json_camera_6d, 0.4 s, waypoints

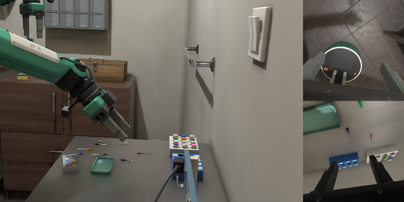R -76 83 951, 66 73 17, 5 -27 96, 62. L -478 -270 1403, -5 97 23, 68 20 -71, 110. Camera 392, 4 -97 -23
{"right": {"position": [-0.076, 0.083, 0.951], "rotation": [-0.747, 0.630, 0.213, 0.051, -0.265, 0.963], "gripper": 0.062}, "left": {"position": [-0.478, -0.270, 1.403], "rotation": [0.735, -0.125, 0.666, 0.676, 0.202, -0.708], "gripper": 0.110}}

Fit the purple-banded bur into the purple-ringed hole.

{"right": {"position": [-0.071, 0.098, 0.953], "rotation": [-0.738, 0.650, 0.181, 0.026, -0.240, 0.970], "gripper": 0.059}, "left": {"position": [-0.478, -0.270, 1.403], "rotation": [0.735, -0.126, 0.666, 0.676, 0.201, -0.709], "gripper": 0.110}}
